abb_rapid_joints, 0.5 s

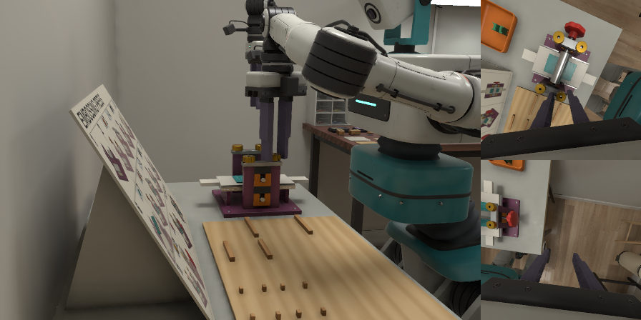R joints 152 70 -118 119 -57 108 -132, 313 -325 993, 0 0 -100, 1 -100 0, 60. L joints 103 18 -77 107 -73 102 -148, 353 28 925, 0 0 -100, -86 -51 0, 34. Torso joints 219. Base. Camera 602 976 1122, -18 -96 -21, -98 18 2
T_ROB_R: MoveAbsJ [152.3,69.9,-118.0,118.5,-57.0,108.1,-131.7], vmax, fine, tool0;
T_ROB_R: g_MoveTo 60.4;
T_ROB_L: MoveAbsJ [102.7,18.4,-77.2,106.8,-73.1,102.2,-147.8], vmax, fine, tool0;
T_ROB_L: g_MoveTo 33.7;
Set_torso [219.3];
Set_base [0.0,0.0,0.0];

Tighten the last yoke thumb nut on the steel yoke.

T_ROB_R: MoveAbsJ [152.4,69.8,-118.0,118.4,-57.0,108.2,-131.7], vmax, fine, tool0;
T_ROB_L: MoveAbsJ [105.5,18.9,-80.0,106.8,-71.3,99.7,-130.0], vmax, fine, tool0;
T_ROB_L: g_MoveTo 30.7;
Set_base [0.1,0.0,0.0];
